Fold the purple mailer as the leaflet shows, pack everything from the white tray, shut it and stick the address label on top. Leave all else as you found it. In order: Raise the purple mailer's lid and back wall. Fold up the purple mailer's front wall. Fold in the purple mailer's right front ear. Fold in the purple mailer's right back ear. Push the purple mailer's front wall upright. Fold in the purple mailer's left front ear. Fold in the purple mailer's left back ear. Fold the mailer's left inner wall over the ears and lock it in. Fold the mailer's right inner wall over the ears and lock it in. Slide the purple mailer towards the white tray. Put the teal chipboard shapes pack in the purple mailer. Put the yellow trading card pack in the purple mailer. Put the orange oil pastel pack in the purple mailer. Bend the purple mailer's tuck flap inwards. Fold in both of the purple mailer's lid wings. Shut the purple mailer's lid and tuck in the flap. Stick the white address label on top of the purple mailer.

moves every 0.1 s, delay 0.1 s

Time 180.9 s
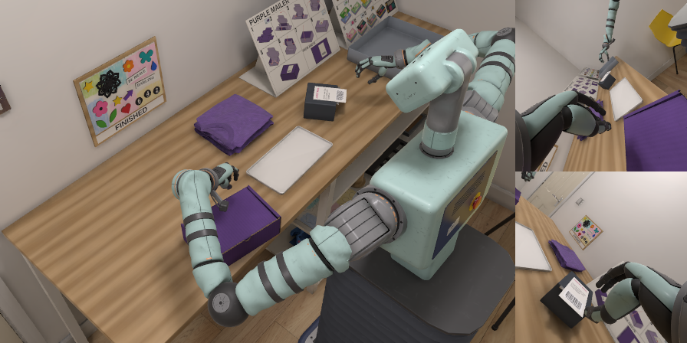C547 R599756597450586507415449514036t513515604i518563605m503564605e681691546 L489752471514595528457531415002t514462604i518436605m503458605e495737375

R497518499503500516500 Li500505500
R497520499503500519500 Li500505500
R497520499504501519500 Li500505500
R497521499504501519500 Li500505500
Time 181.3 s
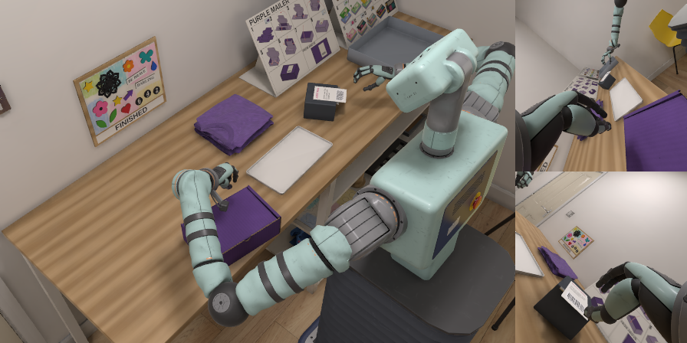C547 R597764597429570511431428511036t513515604i518563605m503564605e681707547 L490752471514595528457531415000t514462604i517442605m503458605e495737375

R496520499503501519500 Li500505500
R495520499503501518500 Li500505500
R492517499503500514500 Li500505500
R485511501502500507500 Li500506500
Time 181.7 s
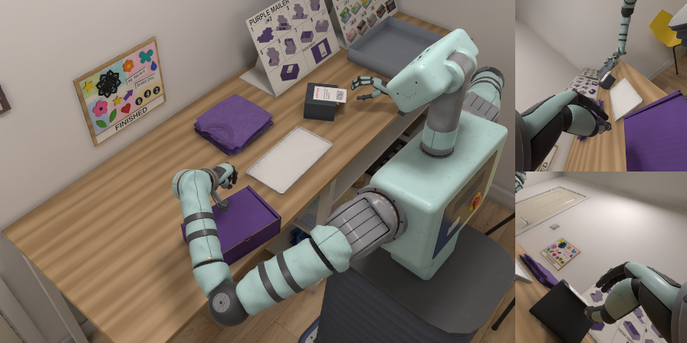C547 R594773597414548513452413508036t513515604i518563605m503564605e675726546 L490752471514595528457531415000t514462604i517448605m503458605e495737375

R480506502 Li500506500
R479504502 Li500506500
R482503501 Li500506500
R491500500 Lt499500500m500501500
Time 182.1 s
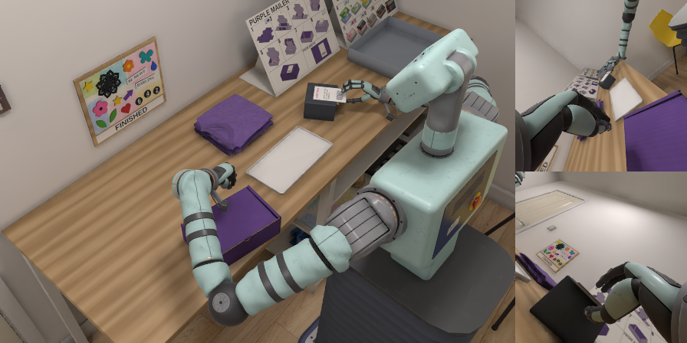C547 R585775598413547514454412507036t513515604i518563605m503564605e668732547 L489752471514595528457531415000t513463605i518453606m503458605e495737375

Lt500496498i500503498m500501499
R501498499 Lt500497499
hold
Lt500496499i500503499m500501500
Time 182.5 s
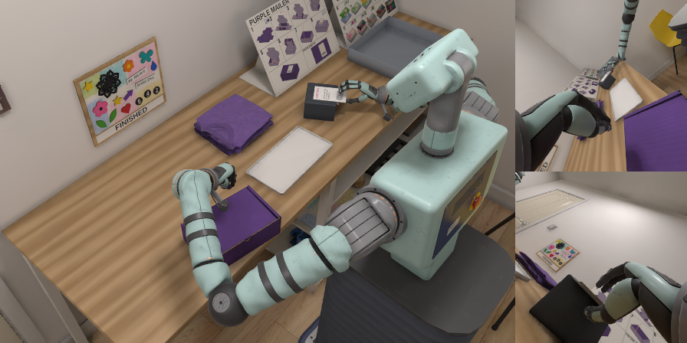C547 R584776598413547514453412507036t513515604i518563605m503564605e668732547 L490752471514595528457531415000t513462604i518454605m503459605e495737375

Rt500502500i500499500m500499500
Rt500505500i500496500m500496500
hold
Rt500504500i500496500m500496500
Rt500504500i500496500m500496500
Rm500496500
